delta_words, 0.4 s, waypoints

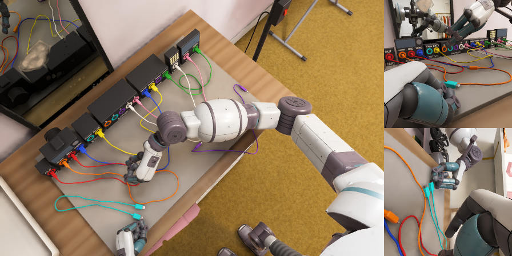R -227 987 167, -75 66 4, -8 -3 -100, 13, tips 21 35 153, 23 82 155, 9 54 93. L -188 1101 -30, 29 82 49, 53 29 -80, 0, tips 46 -81 125, 28 -55 79, 8 -50 80. Base. Camera 1095, 0 95 31, 100 0 0

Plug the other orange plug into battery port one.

R right 70 down 25 ccw 13 tipleft 1 close 1t500500500i500501499 L down 10 tipright 1t498500501i500500501m500501503 B500500500
